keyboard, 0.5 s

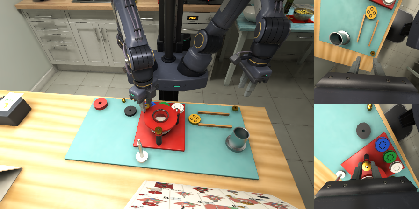R -59 518 472, 0 100 0, 61 0 79, 25. L 320 452 491, 0 100 0, -12 0 99, 37. Base. Camera 1495, -2 73 68, 100 3 0

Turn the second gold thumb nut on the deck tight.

R> d1 e8 z12
